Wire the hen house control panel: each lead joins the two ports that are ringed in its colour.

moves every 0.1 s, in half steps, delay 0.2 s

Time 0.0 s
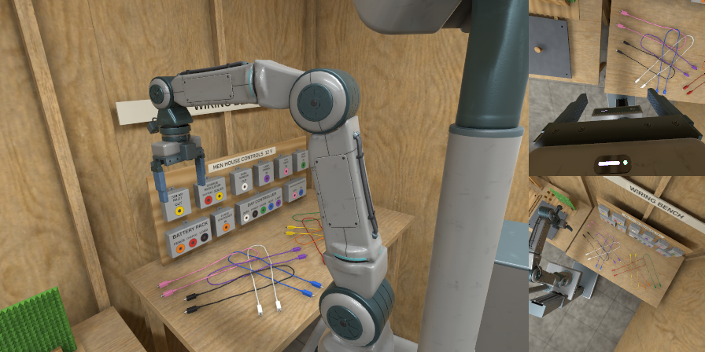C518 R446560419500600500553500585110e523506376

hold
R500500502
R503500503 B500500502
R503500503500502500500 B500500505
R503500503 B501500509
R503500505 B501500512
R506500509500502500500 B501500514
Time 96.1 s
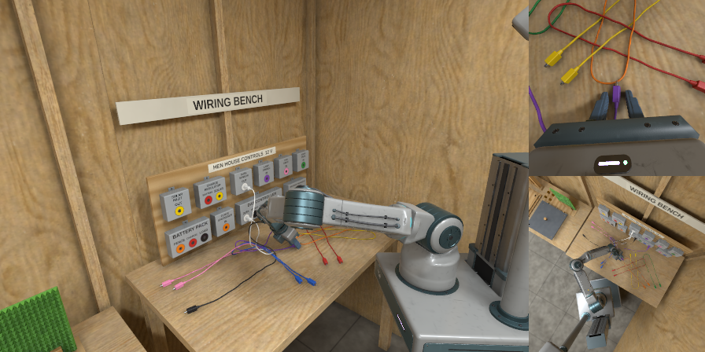C518 R523660517545582535561500421030e519574421

hold
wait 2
R500480502
R502458501
R502428500
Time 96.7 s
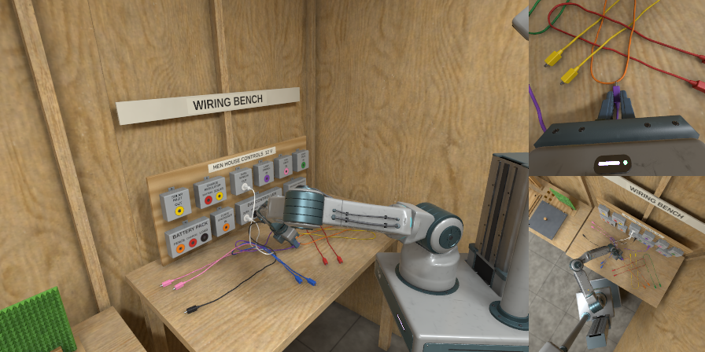C518 R523659518546582535561500421011e519574421

R502410500
R499394502500498500500
R498388509500492500500
R496388526500478500500
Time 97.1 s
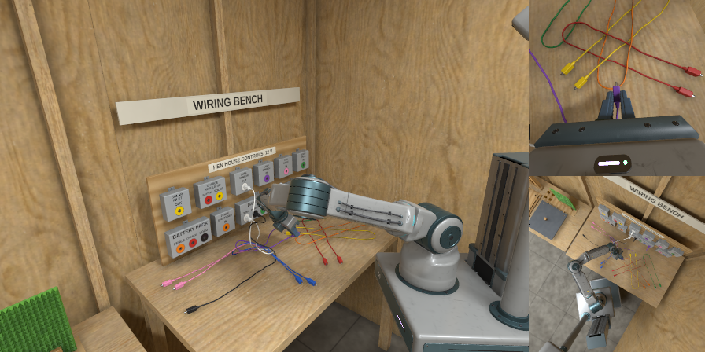C518 R523642518545582535562500421011e523564419

R492396541500464500500
R491420554500452498500
R489444556502446500500e533442514
R487464555502442500500
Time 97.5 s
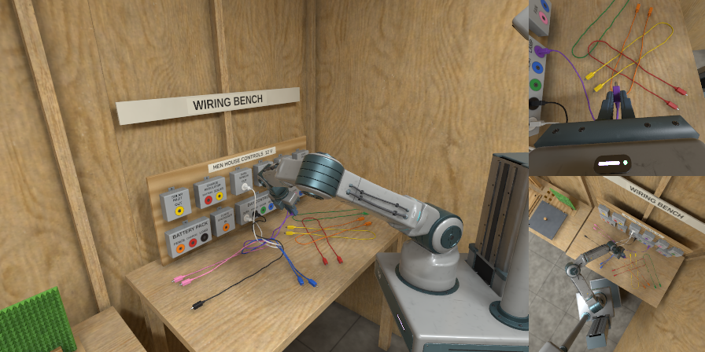C518 R521622525536582544577500437011e530549420

R487472553502442500500
R489476552500442500500
R489478554500442500500
R489478552500440502500
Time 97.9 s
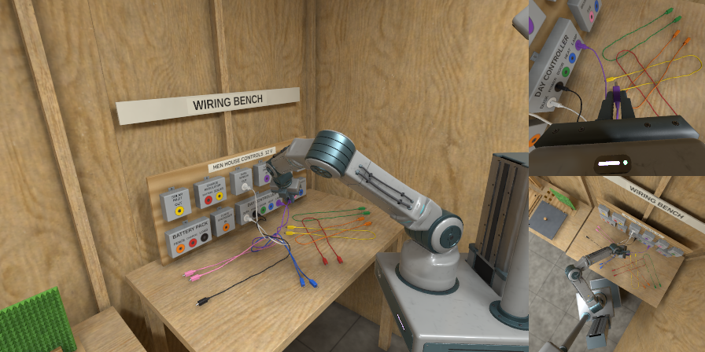C518 R519616536516582555596499472011e538537426

R489478552500440502500
R489478552500442500500
R489476554500442500500
R489476552500442500500
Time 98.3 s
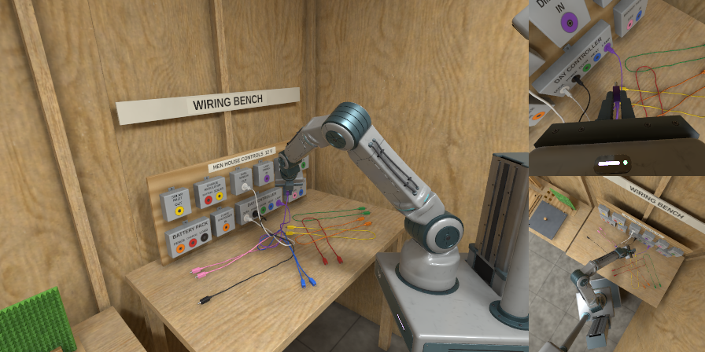C518 R517612546493582557599500513011e552524441

R490476552500442502500
R487478553500442502500e575484592
R481480556500444500500e560500590
R468490562500454500500
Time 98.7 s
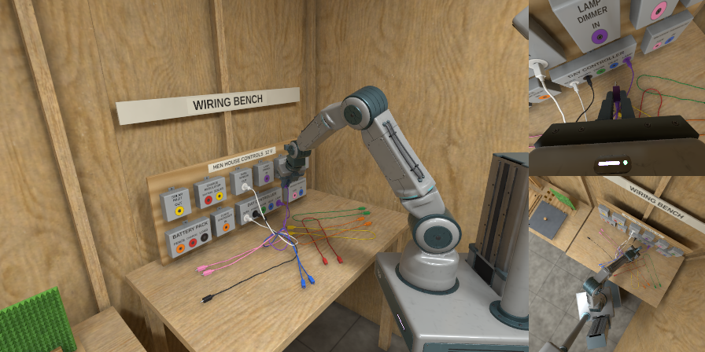C518 R514607557471582550586500550011e568517460

R459502566500466500500
R458512554500480500500
R466512537500490500500
R482506517
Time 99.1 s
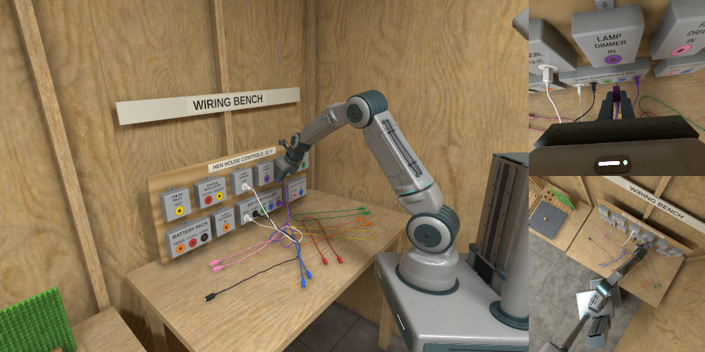C518 R507607569460582540571500570011e570522475

hold
hold
hold
R499500502
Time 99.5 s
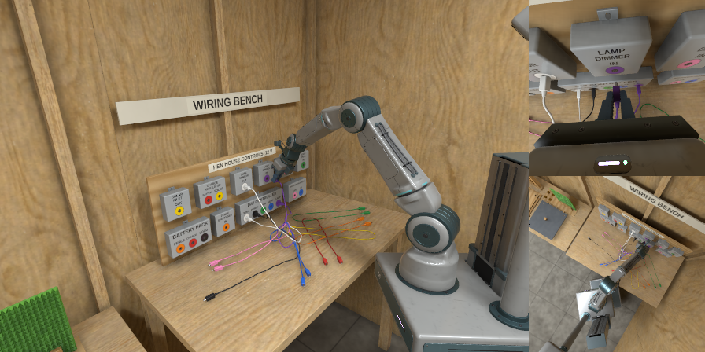C518 R504608571459582540570500571011e569525478

R495500505
R492500508500500502500
R492500508
R492500508
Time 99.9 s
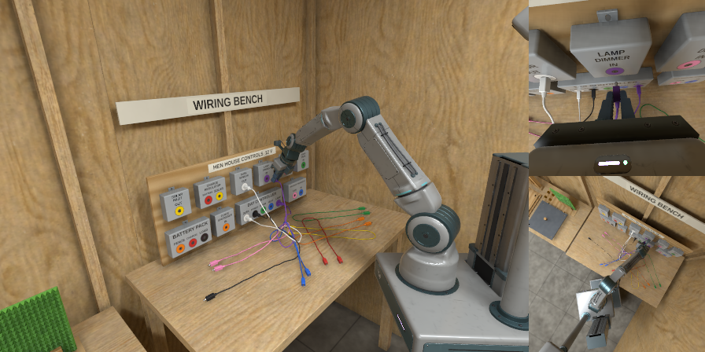C518 R503608572459582540570500571011e568525478

R492498508
R490498509
R492500508
R492500508
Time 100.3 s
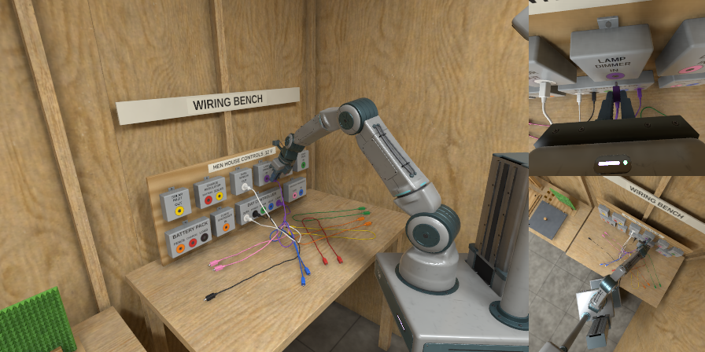C518 R502608574458582540570501571011e567527479

R492500510
R492498510
R492500508
R490498511502500500500
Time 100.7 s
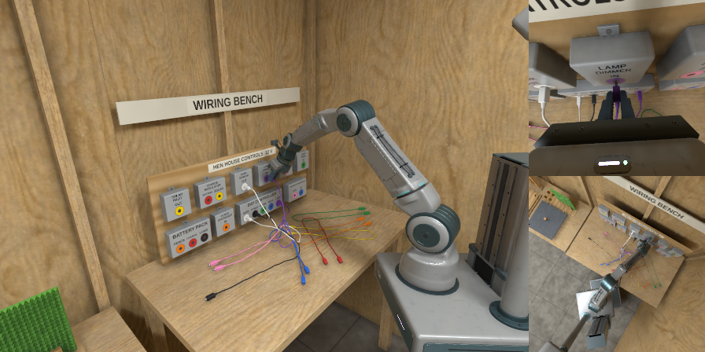C518 R500608575458582540570501571011e566528481

R489498513
R487498514
R485498516
R482498519
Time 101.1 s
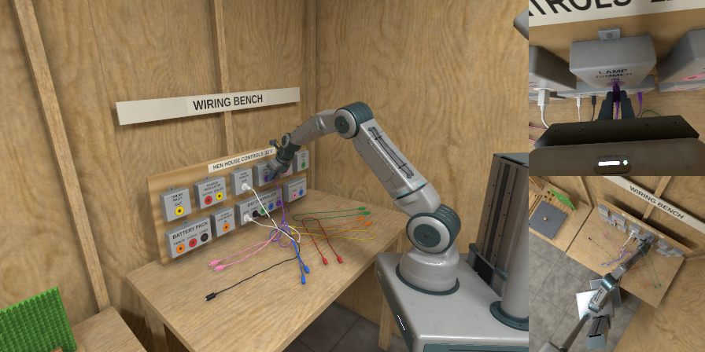C518 R499608576459582539570500572011e565530482

R481498521
R499502502500500500500
R499500502502500501500
hold
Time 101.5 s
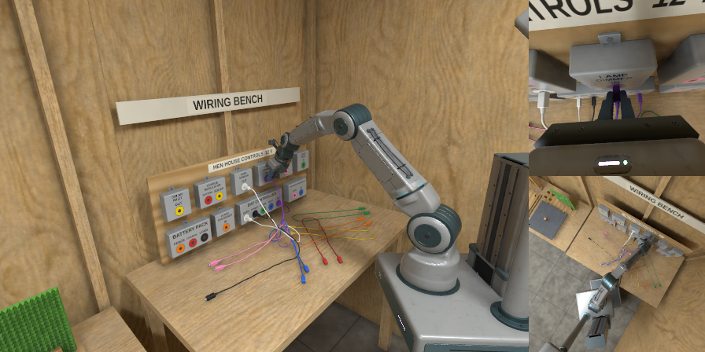C518 R499608577460583539570500572011e564531482

hold
hold
hold
R499500502502502501500
